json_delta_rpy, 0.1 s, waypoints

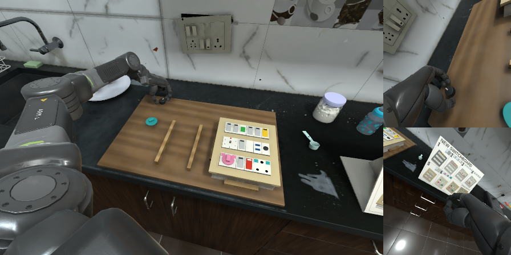R 321 -457 222, 0 0 -100, 96 27 0, 0, tips 33 78 95, 28 110 121, 5 40 64, -10 38 59, -22 38 55. L 515 580 30, -1 0 -100, -95 33 1, 38, tips 15 -20 124, 24 -73 125, 6 -73 125, -10 -40 66, -21 -39 59. Base. Head 38 44. Camera 69 51 542, 54 44 -72, 61 -79 -2

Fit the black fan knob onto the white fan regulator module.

{"right": {"position": {"x": -0.3, "y": 0.0, "z": 0.0}, "rotation": {"roll": 0.5, "pitch": 0.6, "yaw": -0.4}, "thumb": {"thumb_x": -0.1, "thumb_y": 0.8, "thumb_z": -0.6}, "index": {"index_x": 0.1, "index_y": 0.0, "index_z": 0.0}, "middle": {"middle_x": 0.0, "middle_y": 0.1, "middle_z": 1.6}, "ring": {"ring_x": 0.0, "ring_y": 0.0, "ring_z": -0.1}, "little": {"little_x": 0.1, "little_y": 0.0, "little_z": -0.1}}, "left": {"position": {"x": 0.0, "y": 0.2, "z": 0.0}, "rotation": {"roll": -0.3, "pitch": -0.2, "yaw": 0.8}, "grip": 0.30, "thumb": {"thumb_x": 0.0, "thumb_y": -4.9, "thumb_z": 0.0}, "index": {"index_x": 0.0, "index_y": 3.9, "index_z": 0.0}, "middle": {"middle_x": 0.0, "middle_y": 3.9, "middle_z": 0.0}, "ring": {"ring_x": 0.0, "ring_y": -0.2, "ring_z": -0.3}, "little": {"little_x": 0.5, "little_y": -0.3, "little_z": 0.1}}, "base": {"forward": 0.3, "left": -0.3, "turn_left": 0.0}, "head": {"pan": -0.7, "tilt": -0.2}}
